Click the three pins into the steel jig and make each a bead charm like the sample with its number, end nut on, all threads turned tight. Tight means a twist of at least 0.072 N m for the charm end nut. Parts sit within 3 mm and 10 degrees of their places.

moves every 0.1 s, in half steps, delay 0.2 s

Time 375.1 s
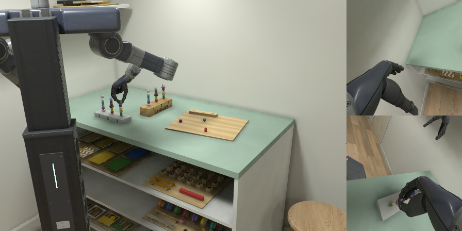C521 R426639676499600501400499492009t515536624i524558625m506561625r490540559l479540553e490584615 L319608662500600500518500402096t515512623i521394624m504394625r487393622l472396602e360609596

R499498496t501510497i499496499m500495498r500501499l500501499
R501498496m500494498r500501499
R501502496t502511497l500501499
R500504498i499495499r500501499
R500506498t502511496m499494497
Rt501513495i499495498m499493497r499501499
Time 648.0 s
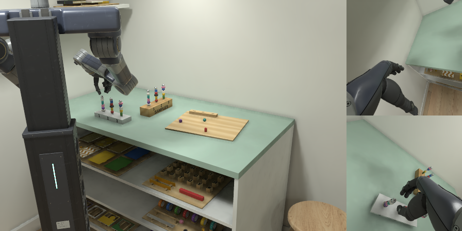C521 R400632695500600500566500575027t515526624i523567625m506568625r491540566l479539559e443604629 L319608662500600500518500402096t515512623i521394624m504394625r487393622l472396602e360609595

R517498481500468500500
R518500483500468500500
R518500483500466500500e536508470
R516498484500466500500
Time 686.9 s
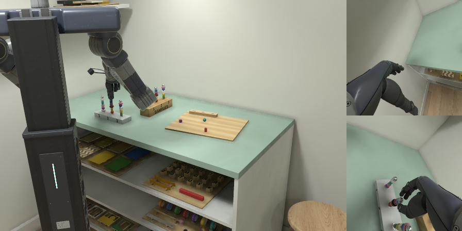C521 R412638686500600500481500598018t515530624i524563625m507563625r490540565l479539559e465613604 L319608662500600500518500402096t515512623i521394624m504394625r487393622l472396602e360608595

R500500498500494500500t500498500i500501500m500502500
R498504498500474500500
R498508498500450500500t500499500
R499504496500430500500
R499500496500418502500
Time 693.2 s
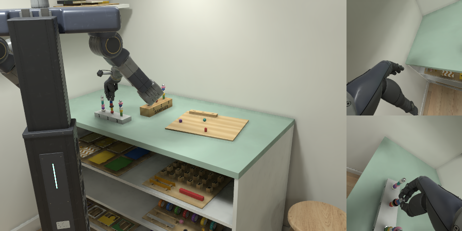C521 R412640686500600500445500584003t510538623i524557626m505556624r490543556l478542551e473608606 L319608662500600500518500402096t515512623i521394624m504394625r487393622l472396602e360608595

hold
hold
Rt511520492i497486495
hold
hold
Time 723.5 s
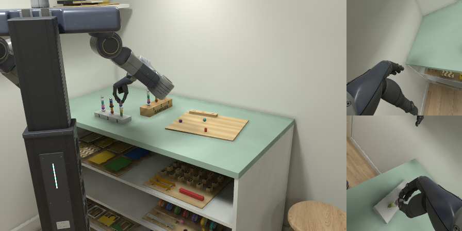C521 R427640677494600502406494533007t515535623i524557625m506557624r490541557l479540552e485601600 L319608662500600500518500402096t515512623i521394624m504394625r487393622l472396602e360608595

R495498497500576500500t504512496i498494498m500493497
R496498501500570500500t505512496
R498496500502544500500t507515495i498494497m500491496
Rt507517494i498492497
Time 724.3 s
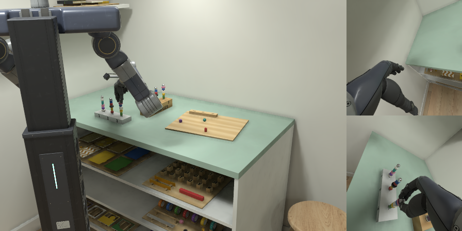C521 R426639677497600506455493589006t513536623i523555625m506558625r490543556l478542551e473614584 L319608662500600500518500402096t515512623i521394624m504394625r487393622l472396602e360608595

Rt501504499i499498499m500497499
Rt499499500i500501500m500501500
Rt500498500i500502500m500502500
Rt500497500i500503500m500503500
Rm500503500
hold
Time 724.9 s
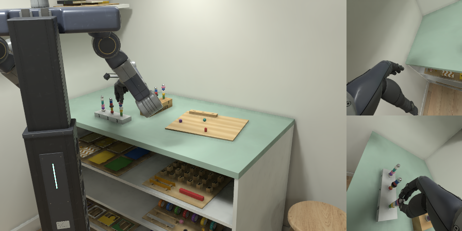C521 R426639676497600507455493589010t512534624i524557625m506559625r490543556l478542551e473614584 L319608662500600500518500402096t515512623i521394624m504394625r487393622l472396602e360608595

Rt501500500
Rt501500500i500503500m500501500r500499502l500499501
Rt502499500r500498506l501498505
Rt502499501r500499504l500499504
Rr500497504l501498504
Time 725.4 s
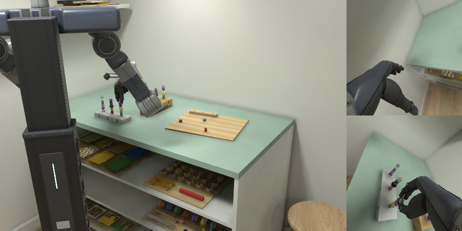C521 R426639677497600507455493589015t513532624i524561625m506563625r490542557l478541551e473614584 L319608662500600500518500402096t515512623i521394624m504394625r487393622l472396602e360608595

Rr500498504l501498503
R500498498500496500500t500498500i500502500m500502500l501499503
R500500498500468500500
R500500500498438498500r500500502l500500501
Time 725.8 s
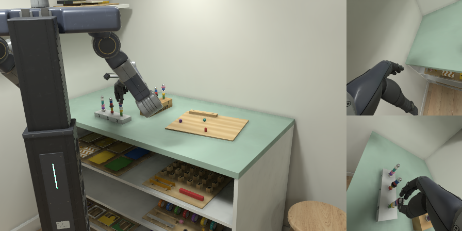C521 R426639676497600506454493589017t515531624i524562625m506563625r491539563l479538557e473614584 L319608662500600500518500402096t515512623i521394624m504394625r487393622l472396602e360608595

R502500502500426500500l500500501
R502498502500424502500i500501500r500501501l500500501
R500496500500424502500r500501501
R498496500500430502500
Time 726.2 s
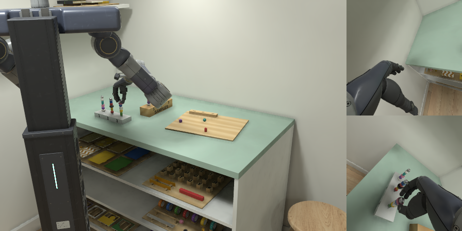C521 R426640677496600504425494565020t514529624i524564625m506565625r491539565l479538559e482606591 L319608662500600500518500402096t515512623i521394624m504394625r487393622l472396602e360608595

R498496500500458500500
R498496498500486500500
R499498496
Rt501504500i500497500m500495500
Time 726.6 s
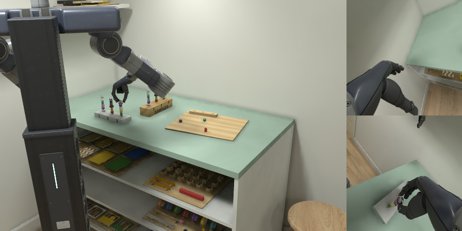C521 R426639677494600501403494523021t514529624i524565625m506565625r491540566l479539559e485599603 L319608662500600500518500402096t515512623i521394624m504394625r487393622l472396602e360608595

Rt501505500i500496500
Ri500496500m500495500
Rt500504500i500496500m500494500
Rt500504500i500496500m500495500
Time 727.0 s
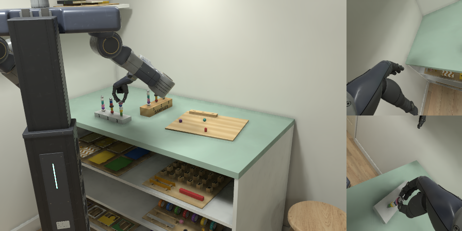C521 R427639677493600501403493523013t515533624i524562625m506560626r491540566l479539559e485598603 L319608662500600500518500402096t515512623i521394624m504394625r487393622l472396602e360608595

Rt500499500i500498500m500494500
Rt500503499m500498499
Rt501509497i499497498m500496497r499500498l500501499
Ri499497499r500500497l500501498
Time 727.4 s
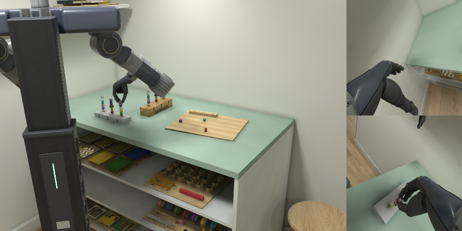C521 R426639677493600501403493523010t515533625i524559626m506556626r491540566l479539559e485598603 L319608662500600500518500402096t515512623i521394624m504394625r487393622l472396602e360608595

Rt500509498i499495499r500500497l501500497
Rt500509497i499494498m500497499r500500497l501500498
Rt500509497i499493498r500500497l500500498
Rt501511497i499492498m500496499r500500497l500500498
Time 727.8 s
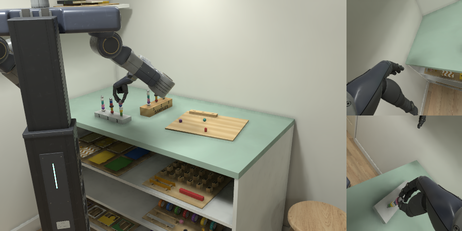C521 R427639677494600501403493523006t515536624i524560626m506554624r490540563l479539557e485599603 L319608662500600500518500402096t515512623i521394624m504394625r487393622l472396602e360608595

Rt502512496i499492497m500495498r500500497l500501498
Rt502513496r500500497l501501498
Rt502514496i498491497m499495498r500501498l500501498
R498498498500512500500t502516495i497490497m499494498l500501498
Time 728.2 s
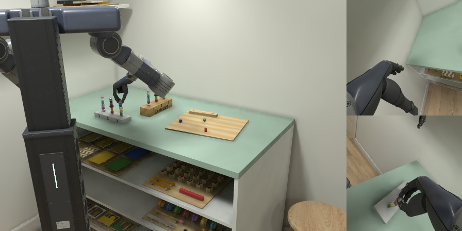C521 R427639677494600501403493523005t515536624i524559625m507554625r490540559l479540554e485598603 L319608662500600500518500402096t515512623i521394624m504394625r487393622l472396602e360608595

R497500496500542500500t502517494i497489496r499501499e503516463
R499500494502566500500t503517494i497486495r499501499
R499500494502574498500t504518493i497484494
R497500494500574500500t505519493m500496498r500501499
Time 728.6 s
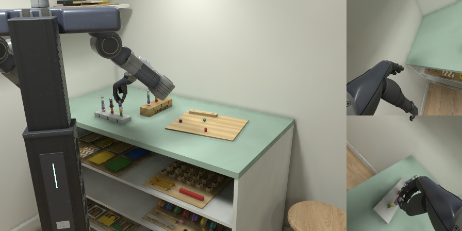C521 R427640677494600502410494543002t514538624i524560626m506550624r490541558l479541552e485600600 L319609662500600500518500402096t515512623i521394624m504394625r487393622l472396602e360608595

R495498497500576500500t506519492i496483493r500501499
R498496498502564500500t508519492l500501499
R500496498502534500500
Rt509518493m500495497r500501499
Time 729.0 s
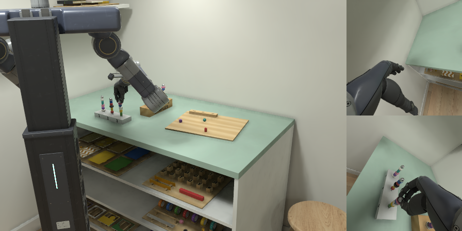C521 R426640677497600506447493585000t511540623i525560626m506548623r490542557l478541552e479609587 L319608662500600500518500402096t515512623i521394624m504394625r487393622l472396602e360608595

hold
hold
Rt507515494i497486495m499495497
Rt502506498i499495498m499498499
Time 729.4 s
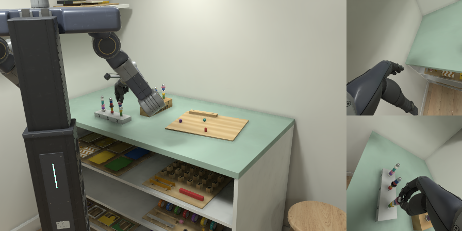C521 R427639677497600506455493589000t512540623i524560626m507549623r490543556l478542551e475612585 L319608662500600500518500402096t515512623i521394624m504394625r487393622l472396602e360608595

Rt499500500i500501500m500501500
R498498498t499498500i500502500m500503500
Rt499497500i500503500m501504500
Rt500496500i500504500m500504500
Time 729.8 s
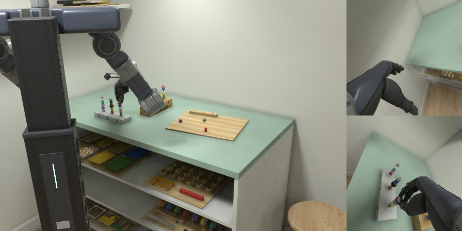C521 R427639677497600506455493589002t512538624i524561626m506550623r490543556l478542551e475612585 L319608662500600500518500402096t515512623i521394624m504394625r487393622l472396602e360608595

Rt501494500i500505500m500510501r500499502l500500502
Rt502495501i500501500m500509502r500498506l501498505
Rt502497501i500498500m500507502r500499504l501497505
Rt502499500m500503501r500497504l501498505
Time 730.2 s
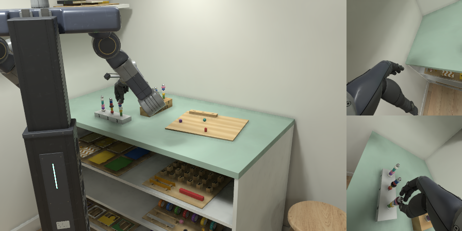C521 R426639677497600506455493589014t512533624i524566626m507558624r490542557l478542552e475612585 L319608662500600500518500402096t515512623i521394624m504394625r487393622l472396602e360608595

Rr500498504l500500503
Rm500501500l500500502
Rl500500502
Rr500501501
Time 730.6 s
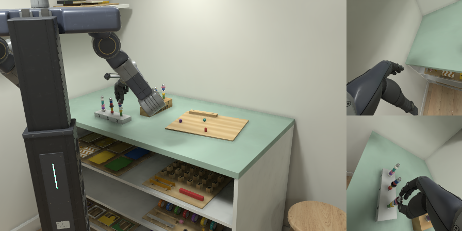C521 R426639677497600506455493589017t514531624i524563626m507562625r490539563l479540558e475612585 L319608662500600500518500402096t515512623i521394624m504394625r487393622l472396602e360608595

Rr500501501
R498498498500498500500t500498500i499501499m500502500r500501501
R497500496500472500500
R500500498500440500500i500501500r500500501
R500498500500426500500
R500498500500424500500
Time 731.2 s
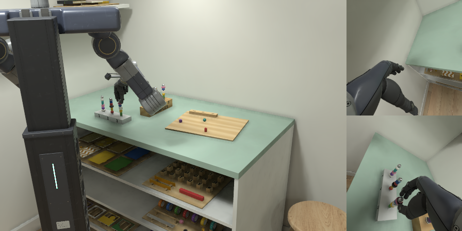C521 R426640677497600506447493584019t514530624i523564625m507564625r490540566l478540559e478610586 L319608662500600500518500402096t515512623i521394624m504394625r487393622l472396602e360608595

R498498500500424500500
R496496501500428502500
R496496501500454502500
R498496498500484500500
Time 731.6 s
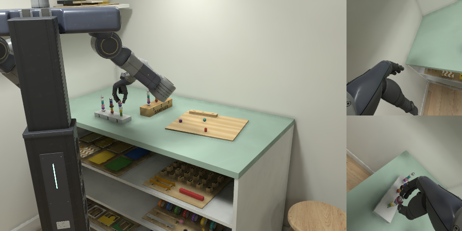C521 R426640677495600503409494542021t514529624i524564625m507565625r490540566l479540559e486600598 L319608662500600500518500402096t515512623i521394624m504394625r487393622l472396602e360608595

R499498496
Rt501503500i500496500m500497500
Rt501504500i500495500m500495500
Ri500494500
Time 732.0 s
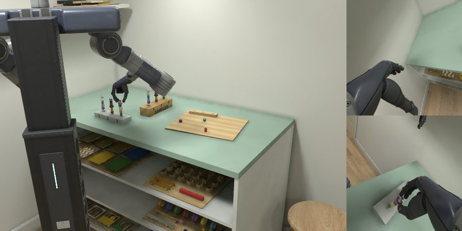C521 R426639677494600502403493522021t514529624i524564625m507565625r490540566l479540559e486597604 L319608662500600500518500402096t515512623i521394624m504394625r487393622l472396602e360608595

Rt500503500i500494500m500495500
Rt500503500i500494499m500495500
Rt500498500i499500499m500495500
Rm500495500
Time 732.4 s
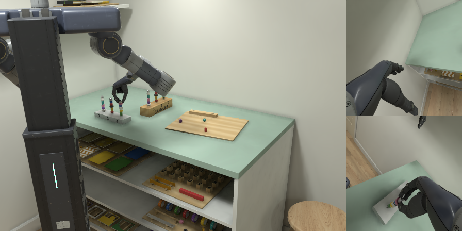C521 R426639677494600502403494523012t515533624i524559626m507559625r490540566l479540559e486597604 L319608662500600500518500402096t515512623i521394624m504394625r487393622l472396602e360608595

Rt500499500m500495500
Rt500503500i500498500m499499500
Rt501509498i500495499m499498498r500500498l500500499
Rt501513496i499494498m499497497r500500497l501500497
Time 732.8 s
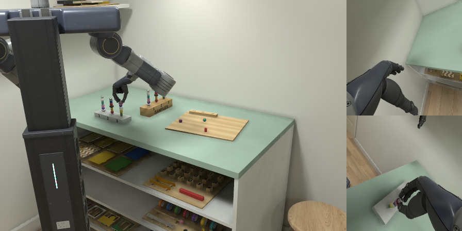C521 R426639677494600502403493523010t515531624i523559625m507553625r490540566l479540559e486597604 L319608662500600500518500402096t515512623i521394624m504394625r487393622l472396602e360608595

Rt501510497i499495498m500498498
Ri499494498m500498499r500500497l501501497
Ri499493498m500499500r500500497
Rr500500497l500500498
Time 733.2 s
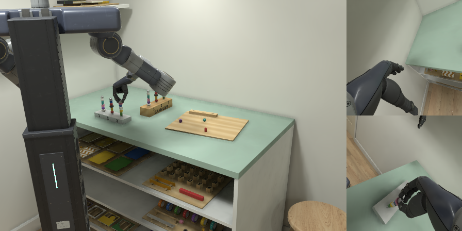C521 R426639677494600502403494523005t515535624i524558625m506552624r490540563l479540557e486597604 L319608662500600500518500402096t515512623i521394624m504394625r487393622l472396602e360608595

Ri498493498r500500497l500500498
hold
Rr500501497l500501498
hold
hold
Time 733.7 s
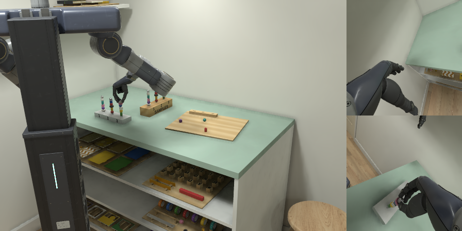C521 R426639677494600502403494523005t515534624i524558626m506552624r490540559l479541553e486597604 L319608662500600500518500402096t515512623i521394624m504394625r487393622l472396602e360608595

Rt501506499i499495499l500500499
Rt500502500i500498500m500499500l500499500
Rt500499500i500501500m500501500r500500501l500500501
Rt500498500i500502500m500503500
Rt500497500i500504500m500504500
Rt500496499i500504499m500505500
Rt500497500i500504500m500506501r500500501l500499501
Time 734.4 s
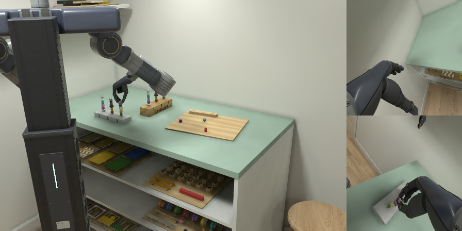C521 R426639677494600502403494523009t514532624i524560626m506553624r490541558l478541553e486597604 L319608662500600500518500402096t515512623i521394624m504394625r487393622l472396602e360608595

Rt500499500i500502500m500507501r500500502l500500502
R497498496m500506501l500500502
R497498494r500500502l500500502
R497500492t501500500r500500502
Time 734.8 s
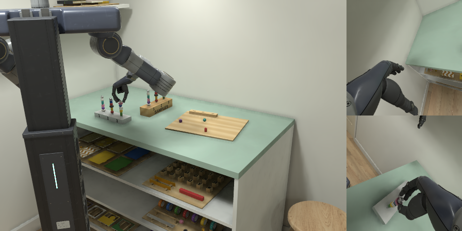C521 R426639677494600502403494523018t514529624i524564626m506561625r490541560l478541555e486597604 L319608662500600500518500402096t515512623i521394624m504394625r487393622l472396602e360608595

Rm500501500l500500502
R499498496r500500502
Ri500498499m500499500r500500504l501499503
Rt500504500i500494499m500495500
Ri500494500l501499502
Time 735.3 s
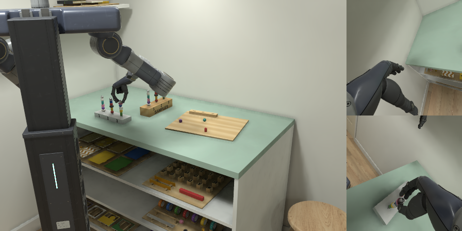C521 R426639676494600502403494523019t515530624i524564626m506564625r490541562l478541557e486598603 L319608662500600500518500402096t515512623i521394624m504394625r487393622l472396602e360608595

Rm500495500
Rt500503500i500496500m500495500
Rt500499500i500494500m500495500
Rm501500500
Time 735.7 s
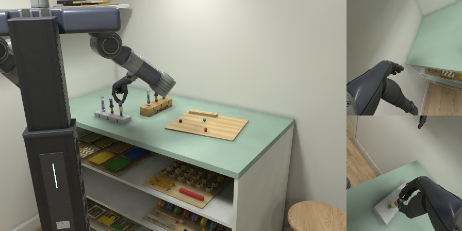C521 R426639676494600502403494523011t515533624i524558626m506559625r491541566l479539560e486598603 L319608662500600500518500402096t515512623i521394624m504394625r487393622l472396602e360608595

Rt500505499i499499499m500499499
Rt501512497i498499498m500497498r500500498l500500498
Rt501512497i499499498m500496498r500500497
Rt501508498i499497499l501500497
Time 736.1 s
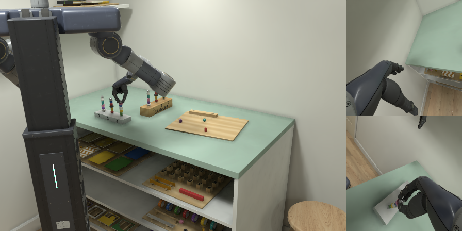C521 R426639676494600502403494523009t515531624i524555626m506557625r491541566l479539560e486598603 L319608662500600500518500402096t515512623i521394624m504394625r487393622l472396602e360608595

Rt501508498i499495499m500495498r499500497
Rr499500497l501500498
Rl500500498
Ri499496498r500500497l500500498
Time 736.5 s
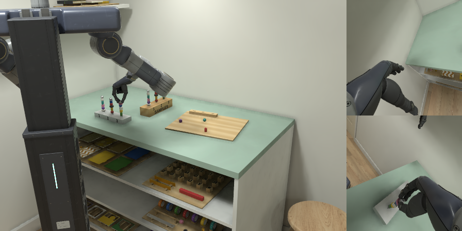C521 R426639676494600502403494523007t515534624i524556625m507557625r490540562l479539556e486598603 L319608662500600500518500402096t515512623i521394624m504394625r487393622l472396602e360608595

hold
Rt501509497r500501497l500501498
hold
R498498498500520500500t501513496i499494498m499493497l500501498
R498498498500552500500t502514496r500501499l500501498
R498500498500570500500t502515495i499493498m499492496r500501499e494528444
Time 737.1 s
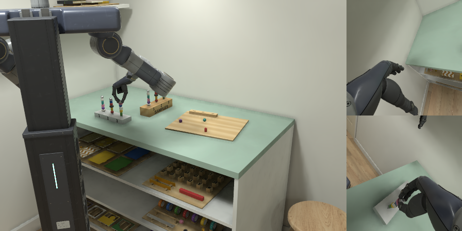C521 R426639677494600502403494525007t515534624i524556625m507557625r490541558l478540553e486598603 L319608662500600500518500402096t515512623i521394624m504394625r487393622l472396602e360608595

R498500498500574500500r500501499l500501499
R497500496502576498500r500501499
R498498498502576500500
R498496500500556500500t506516494i498494497m500490496
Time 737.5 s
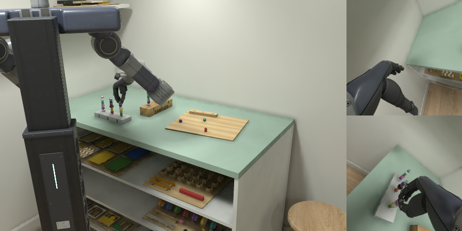C521 R426640677496600504429494570005t513535624i524554625m506557625r490542556l478542551e485603592 L319608662500600500518500402096t515512623i521394624m504394625r487393622l472396602e360608595

R500496500500526500500t507518493i497493497m500489495
Rt507516495i498495498
Rt507515495m499489495
Rt508517494i498493497m499488494
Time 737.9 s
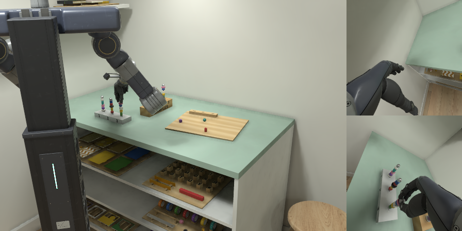C521 R426639677497600506455493589005t512536623i524554625m507557626r490543556l478542551e477611586 L319608662500600500518500402096t515512623i521394624m504394625r487393622l472396602e360608595

Rt508520493i498491497m499487494
Rt508521492i498491496
Rt504513496i498495498m499492496
Rt500502499i499499499m499499499
Rt500499500i500501500m500501500
Rt500497500i500503500m500502500
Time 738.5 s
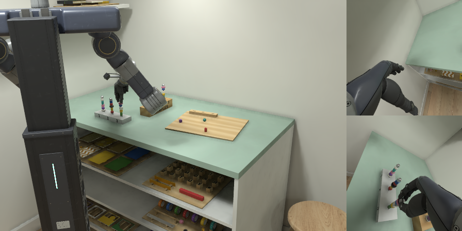C521 R426639677497600506455493589005t513535624i524554625m507557626r490543556l478542551e477611586 L319608662500600500518500402096t515512623i521394624m504394625r487393622l472396602e360608595

Rt501497500i500504500m500503500
Rt500497500i500503500m500504500
Rt500498500i500502500
Rt501500500i500504500m500502500r500498502l500499501
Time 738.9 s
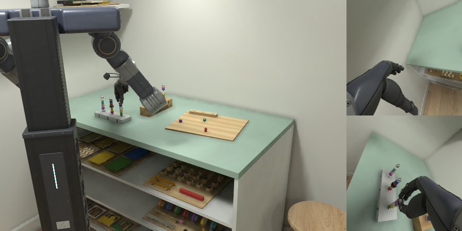C521 R426639677497600506455493589012t512532624i524558625m507560626r490543556l478542551e477611586 L319608662500600500518500402096t515512623i521394624m504394625r487393622l472396602e360608595

Rt502500500r500498506l500500503
Rl500499504
Rt501500501l501498506
Rr500500502
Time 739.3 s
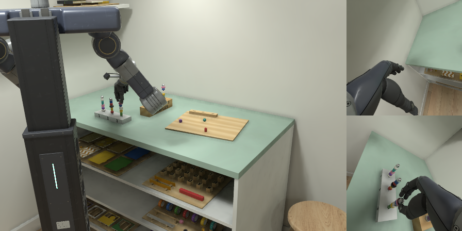C521 R426639677497600506455493589017t513531624i524562625m507563626r490541558l478541552e477611586 L319608662500600500518500402096t515512623i521394624m504394625r487393622l472396602e360608595

Rr500500502
R497500496500488500500t501498500i500502501m500502500r500500502l500500502
R500502498500458498500r500500502
R502500500500432498500r500500502
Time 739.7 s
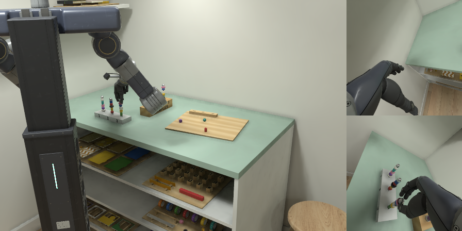C521 R426639677497600506455493589017t514531625i524563625m507563626r490540563l479539558e477611586 L319608662500600500518500402096t515512623i521394624m504394625r487393622l472396602e360608595

R502498502500424500500r500500502
R502496502500424502500
R500496500500426502500
R498496500500438502500
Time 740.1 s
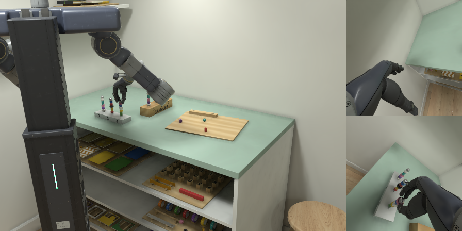C521 R426640677496600504422495562021t515529624i524565626m507565626r490540565l478539559e486602593 L319608662500600500518500402096t515512623i521394624m504394625r487393622l472396602e360608595

R498496500500466502500
hold
hold
R499498496500500500500t500505500i500493499m500494499
